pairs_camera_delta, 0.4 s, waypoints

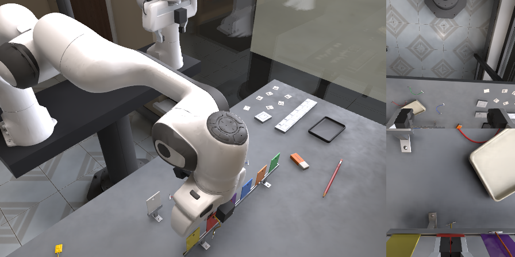R 33 194 670, -8 70 71, 71 -46 54, 1. L -68 -302 918, 0 76 65, 66 -49 57, 80. Camera 1458, 0 -76 -65

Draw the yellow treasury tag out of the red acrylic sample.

R: position x=+0 y=+1 z=+1 rotation rx=+0.0 ry=-0.2 rz=+0.2 grip=+13 | L: position x=+0 y=+0 z=+0
